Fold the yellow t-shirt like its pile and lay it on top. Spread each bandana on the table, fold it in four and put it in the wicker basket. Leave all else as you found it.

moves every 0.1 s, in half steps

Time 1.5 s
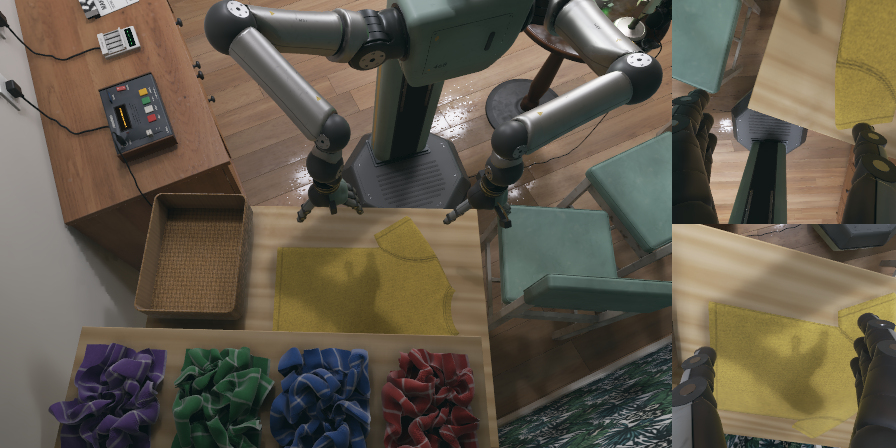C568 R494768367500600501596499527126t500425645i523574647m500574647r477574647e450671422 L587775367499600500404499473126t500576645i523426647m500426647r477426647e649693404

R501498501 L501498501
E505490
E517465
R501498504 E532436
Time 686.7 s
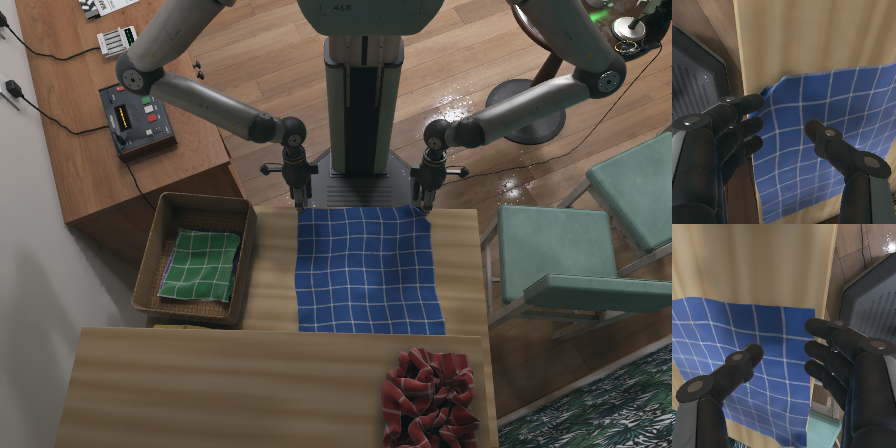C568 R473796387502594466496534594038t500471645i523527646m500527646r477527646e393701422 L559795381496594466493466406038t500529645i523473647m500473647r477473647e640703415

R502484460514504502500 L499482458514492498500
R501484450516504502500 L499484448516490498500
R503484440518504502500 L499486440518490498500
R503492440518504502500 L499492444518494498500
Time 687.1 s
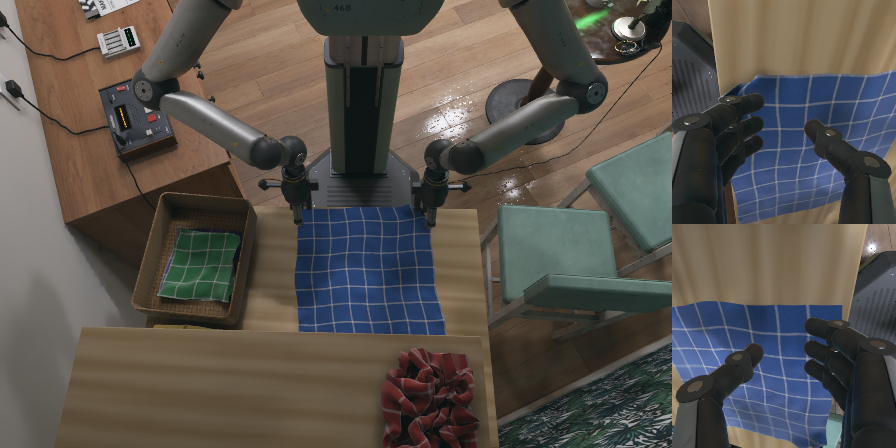C568 R473793375501597477499523597038t500471645i523527646m500527646r477527646e400707416 L559792369499597477500477403038t500529645i523473647m500473647r477473647e632708409

R503496444516502502500 L497496448514496498500
R505498446512500502500 L497498452512498498500e469490448
R505498448512500500500e531490448 L497498454512500500500e475478444
R503500446512500500500e529478442 L499500454512500500500e475472446
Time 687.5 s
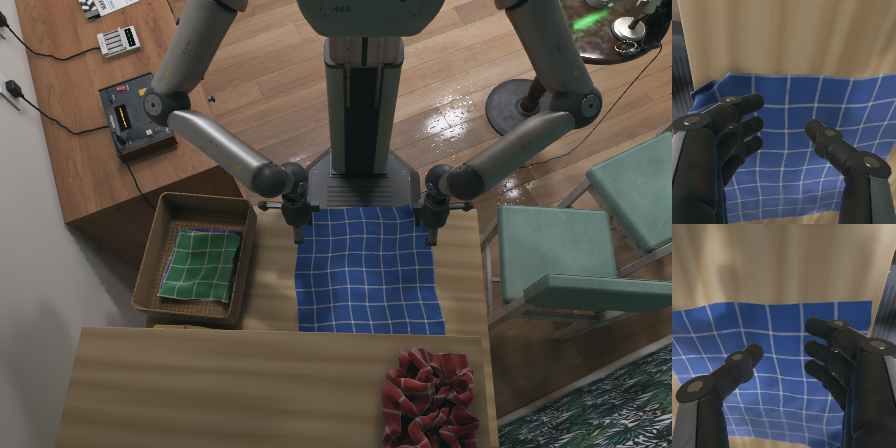C568 R474793363500599487499513599038t500471645i523527646m500527646r477527646e408707405 L559792359500599487501487401038t500529645i523473647m500473647r477473647e625706398

R501502444510500502500e529472442 L499502454510500500500e473472450
R501502444510500502500e531468442 L499504452510500500500e471472452
R501502444510500500500e535474448 L499504454510502500500e469474454
R501506446510500500500 L499506458510500500500e468478460
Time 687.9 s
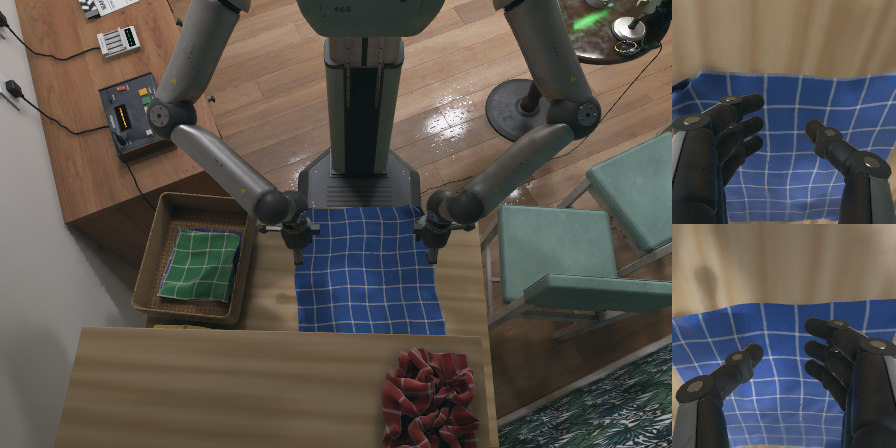C568 R474795350500600496499504600038t500471645i523527646m500527646r477527646e414701393 L558793348500600495500495400038t500529645i523473647m500473647r477473647e620700388

R501506450508500500500 L500506462508500500500e466486466
R502504462506500500500 L498504470506500500500
R502502478504500500500 L500504482504500500500
R500500490
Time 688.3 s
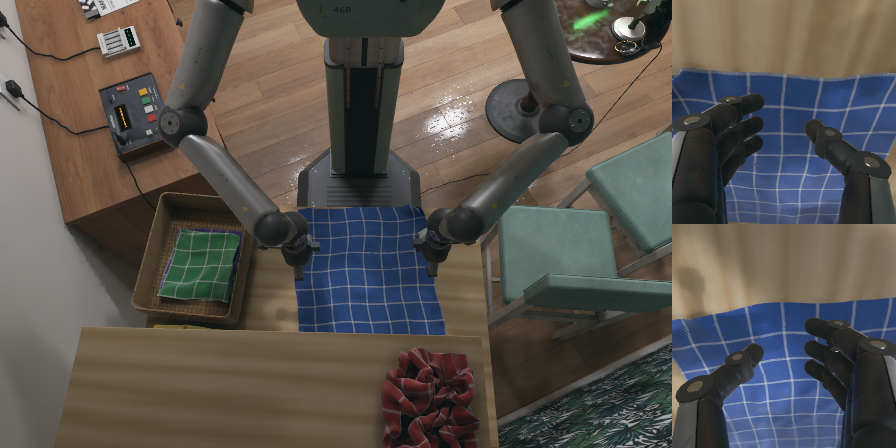C568 R474796342500600500499500600038t500471645i523527646m500527646r477527646e421700387 L558794342500600500501500400038t500529645i523473647m500473647r477473647e614698383

hold
hold
hold
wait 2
R500500502
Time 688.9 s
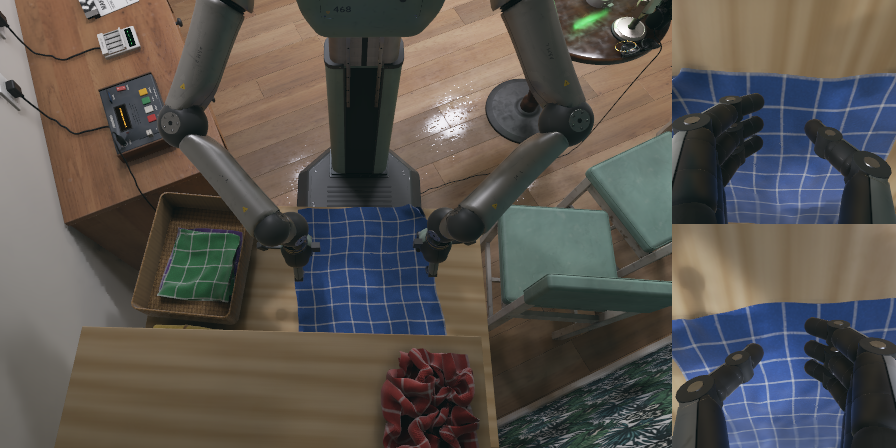C568 R474796342500600500499500600038t500471645i523527646m500527646r477527646e421700387 L558794342500600500501500400038t500529645i523473647m500473647r477473647e614698383

R500500502
hold
hold
R500506502 L500508502
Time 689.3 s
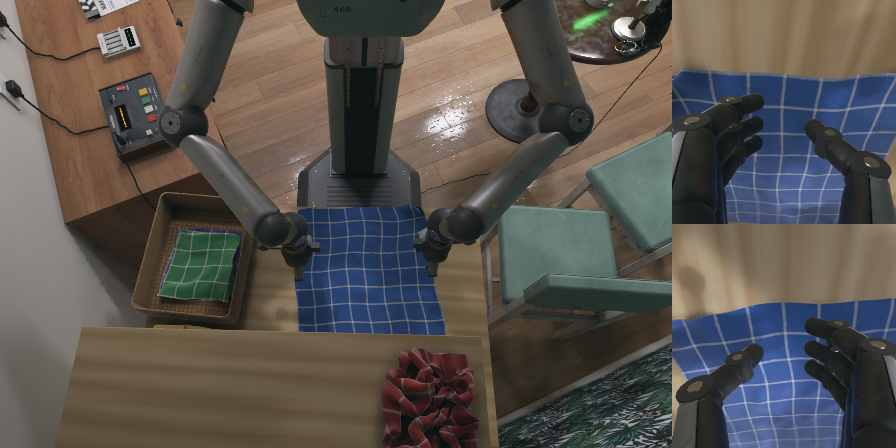C568 R474796342500600500499500600038t500471645i523527646m500527646r477527646e421700387 L558795342500600500501500400038t500529645i523473647m500473647r477473647e614698383

R502516502502500500500 L502518502502500500500
R504526504 L502526502
R506534504 L504532502
R506536504502500500500 L504536504502502500500
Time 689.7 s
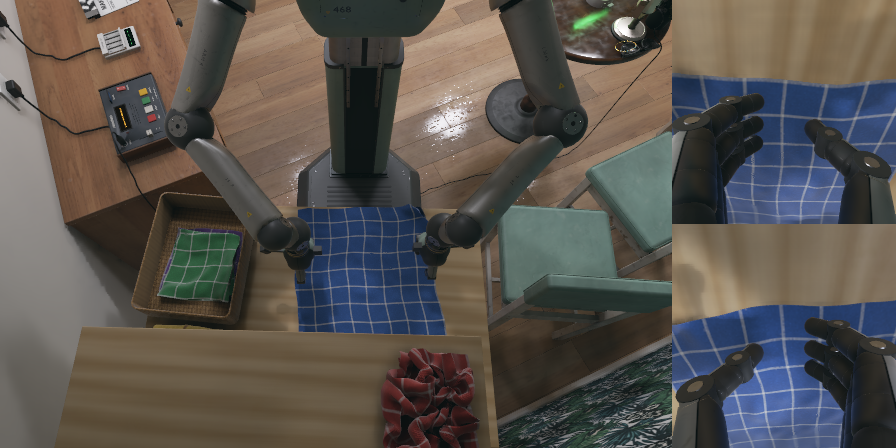C568 R475802343500600501499499600038t500471645i523527646m500527646r477527646e424702387 L559800342500600501501501400038t500529645i523473647m500473647r477473647e612700384

R504534502 L502536504
R502532502 L500534502
R500532502 L500530502
R498528502 L500526502
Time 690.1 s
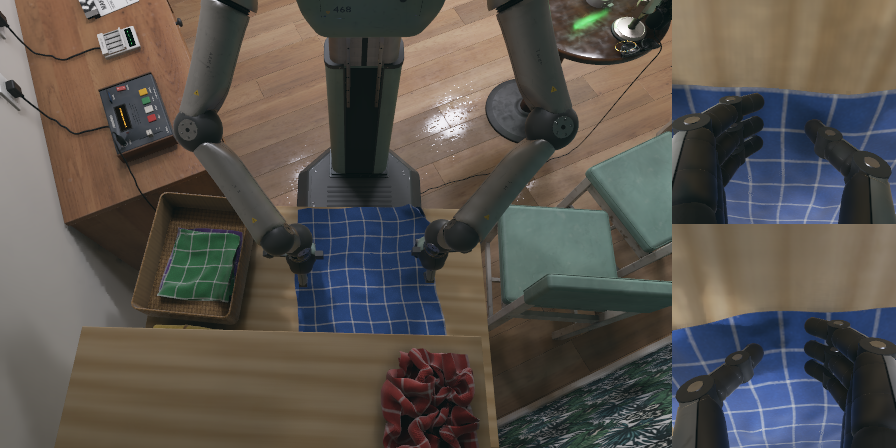C568 R475811343500600502499498600038t500471645i523527646m500527646r477527646e428704388 L559809343500600502500502400038t500529645i523473647m500473647r477473647e609703384

R500522502 L500524502
R502516502 L500518502
R500512502 L500510502
hold
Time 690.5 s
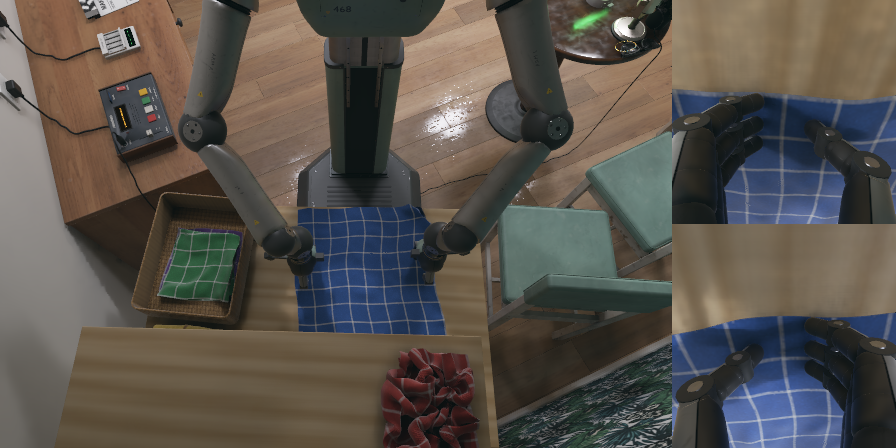C568 R476814343500600502499498600037t500472645i523527646m500527646r477527646e430706388 L559812343500600502500502400038t500528645i523473647m500473647r477473647e607704384

L500502504
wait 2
Rt500503500i500497500m500497500r500497500 Lt500497500i500503500m500504500r500504500
Rt500504500i500496500m500496500r500496500 Lt500495500i500505500m500505500r500506500
Rm500496500r500496500 Lm500505500
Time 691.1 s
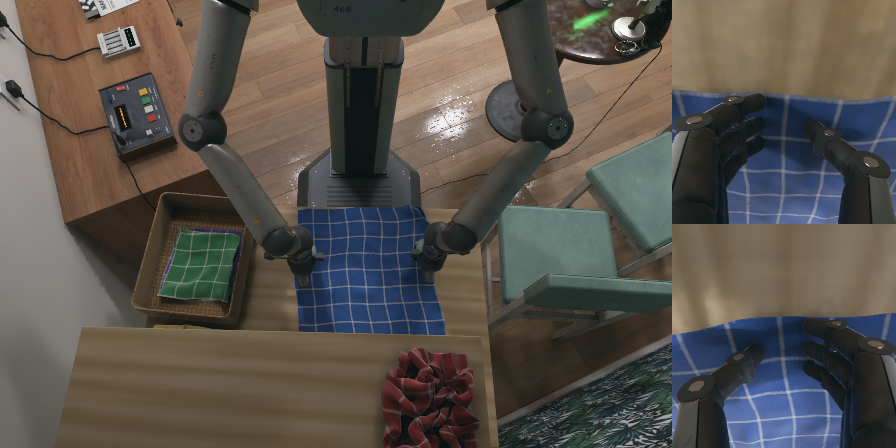C568 R476814343500600502499498600033t500474644i523525646m500524646r477524646e430706388 L559812342500600501500501400033t500527645i523476647m500476647r477476647e608704385

Rt500504500i500496500m500496500r500496500 Lt500495500i500505500m500505500r500506500
Rt500504500i500496500m500496500r500496500 Lt500495500i500505500m500505500r500506500
Rm500496500r500496500 Lt500495500i500505500m500505500r500506500
Rt500504500i500496500m500496500r500496500 Lt500495500i500505500m500505500r500506500
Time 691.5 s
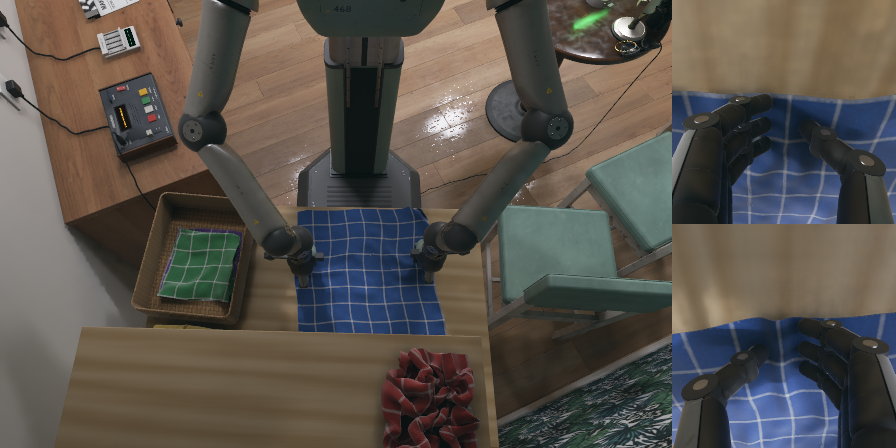C568 R476814343500600502499498600025t500477644i523521646m500520646r477520646e430706388 L559812342500600501500501400024t500523645i523482647m500482647r477482647e608704385

Rt500504500i500496500m500496500r500496500 Lt500495500i500505500m500505500r500506500
Rm500496500r500496500 Lt500495500i500505500m500505500r500506500
Rt500504500i500496500m500496500r500496500 Lt500494500i500505500m500505500r500506500
Rm500496500r500496500 Li500505500m500505500r500506500
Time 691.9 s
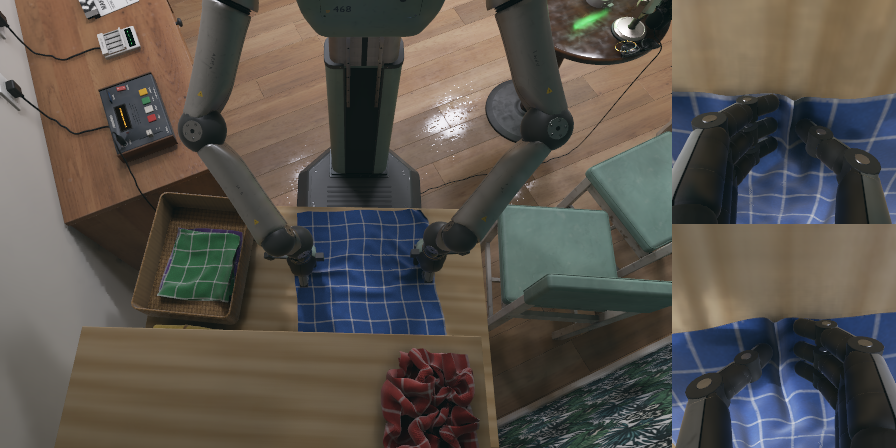C568 R476814343500600502499498600019t500480644i523517646m500516646r477517646e430706388 L559812342500600501500501400016t500520645i523486647m500486647r477488647e608704385

Rt500504500i500496500m500496500r500496500 Lt500494500i500505500m500505500r500506500
Ri500496500m500496500r500496500 Lt500494500i500505500m500505500r500506500
Rt500504500m500496500r500496500 Lt500494500i500505500m500505500r500506500
Ri500496500m500496500r500496500 Lt500494500i500505500m500505500r500506500
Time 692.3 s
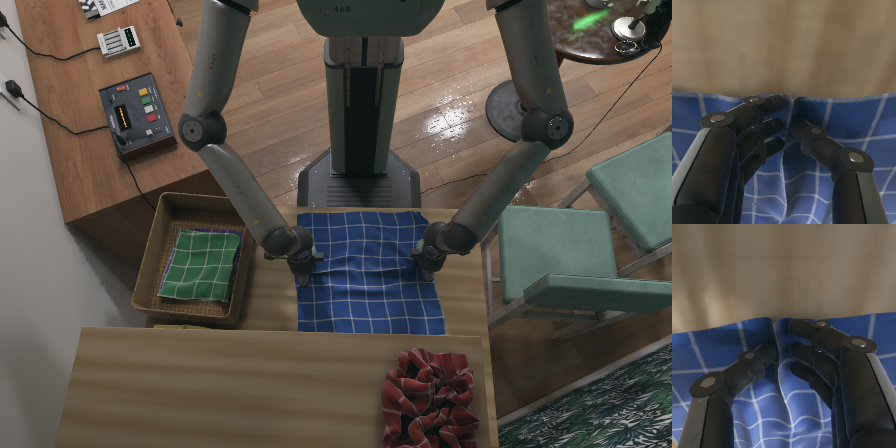C568 R476814343500600502499498600011t500483644i523513646m500512646r477512646e430706388 L559812342500600501500501400006t500515645i523492647m500492647r477494647e608704385

Rt500504500i500496500m500496500r500496500 Lt500494500i500505500m500505500r500506500
Rm500496500r500496500 Lt500494500i500506500m500506500
Rt500504500i500496500m500496500r500496500 Lt500493500i500506500m500506500
Ri500496500m500496500r500496500 Lt500493499
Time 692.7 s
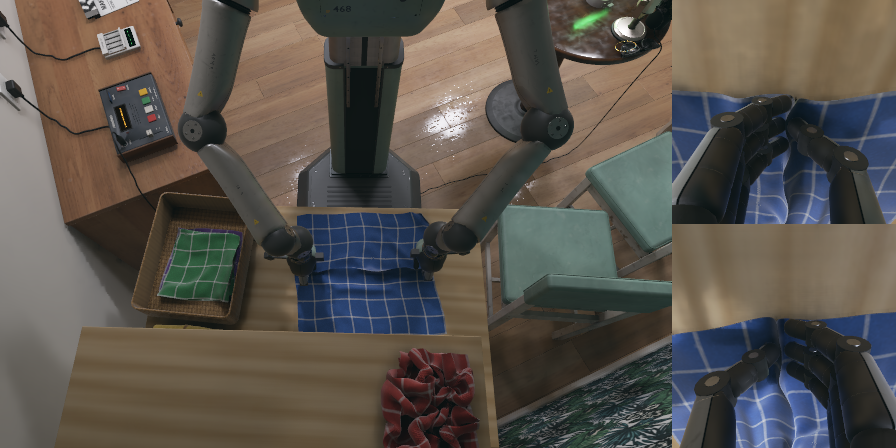C568 R476814343500600502499498600003t500487644i523509646m500508646r477508646e430706388 L559812342500600501500501400000t500513646i523498647m500495648r477499647e608704384

Rt500504500m500495500r500495500 Lt500494498i500502499m500504498r500502499
Ri500496500m500495500r500495500 Lt500489495i500504498m500508497r500504498
Rt500504500i500496500m500495500r500495500 Lt500485493i500505497m500510496r500505497
Rt500505500i500496500m500499499r500496500 Lt500485493i500505498
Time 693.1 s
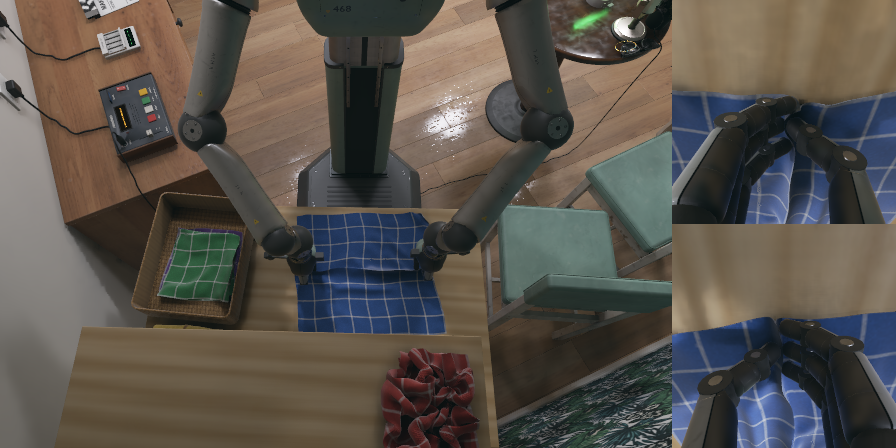C568 R476814343500600502499498600000t500488645i523505646m500506648r477502647e430706388 L559812342500600501500501400000t500511646i523502645m500495648r477503645e607704384

Rt500503500i500496500 Lr500503498
Rt500502499i500501500m500497499r500499500
Rt500505498i500498499m500493498r500498499
Rt500509496i500497498m500491497r500496498
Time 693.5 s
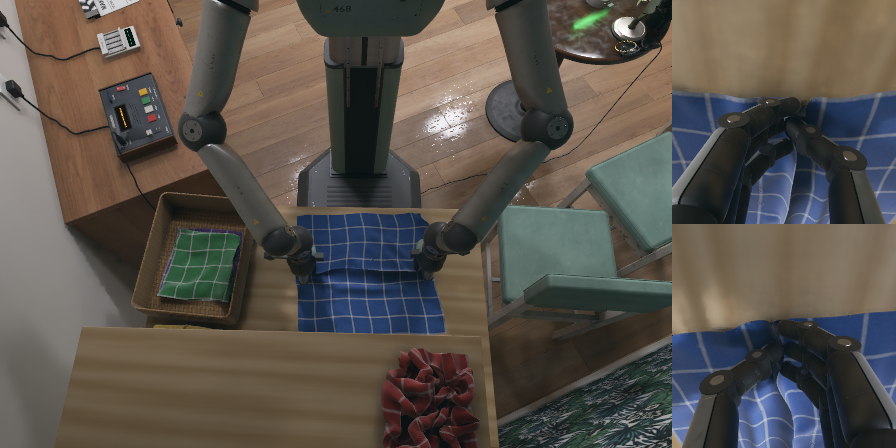C568 R476814343500600502499498600000t500489645i523503646m500507647r477501646e430706388 L559812342500600501500501400000t500511646i523505644m500495648r477504645e607704384

Rt500512495i500495498m500490497r500495498
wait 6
R500500502 L502502506
R500496502 L502496506
R500490504m500490496r500498499 L502490504
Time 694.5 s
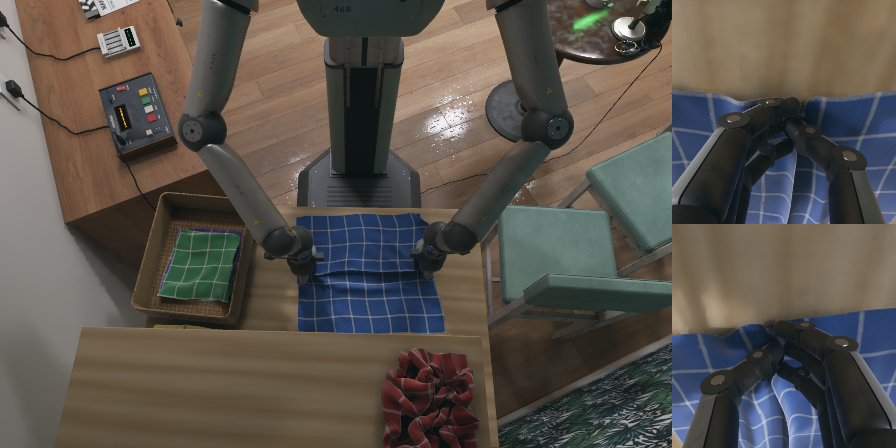C568 R476814343500600502499498600000t500490645i523500645m500507648r477498645e429706388 L559812343500600502500502400000t500510646i523505644m500494649r477504645e608704384

R498486504 L502484502
R500482502498502500500 L500478502m500512495
R500480502 L500476502498500500500
R500476502 L500474502
